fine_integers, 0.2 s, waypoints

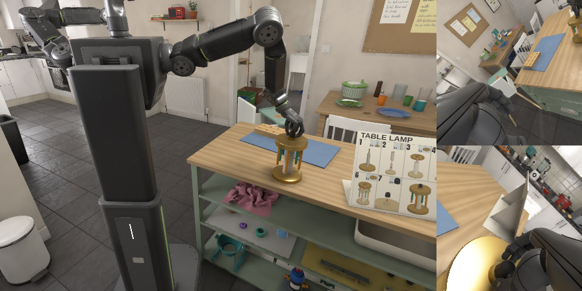R 130 -659 1040, 0 0 -100, -45 -89 0, 27, tips 13 18 105, 20 58 106, 5 58 105, -8 36 47, -18 35 43. L 481 123 1332, -1 -2 -100, -46 89 -1, 37, tips 12 -14 105, 19 -64 105, 5 -64 105, -8 -34 55, -18 -33 50. Base. Camera -842 -379 1476, 89 4 -45, 4 -100 -1
13020,-65866,104018,30516,-7282,19,2718,1295,1840,10487,2039,5833,10556,541,5804,10460,-809,3606,4694,-1839,3483,4307,48060,12257,133200,7463,-30341,216,3730,1235,-1433,10458,1946,-6430,10508,545,-6416,10512,-799,-3406,5539,-1802,-3318,4954,0,0,0

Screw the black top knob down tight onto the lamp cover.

13096,-65691,104066,31424,1302,19,2793,1285,1878,10486,2039,5927,10555,540,5787,10464,-809,3506,4994,-1796,3502,4378,48045,12237,133215,7465,-30343,220,3723,1264,-1420,10460,1955,-6498,10504,542,-6421,10509,-800,-3412,5496,-1773,-3323,4883,4,-4,0
